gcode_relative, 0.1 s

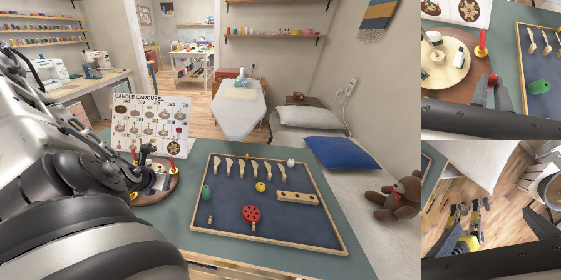R 300 -320 454, 0 0 -100, 0 -100 0, 110. L 239 477 105, 59 38 -71, 55 -84 1, 13. Base. Head 50 34. Camera 97 68 539, 53 63 -56, 77 -64 0

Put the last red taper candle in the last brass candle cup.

T2 G91 G1 X-20.5 Y6.9 Z0.5 A0.0 B0.0 C0.0 S0.3
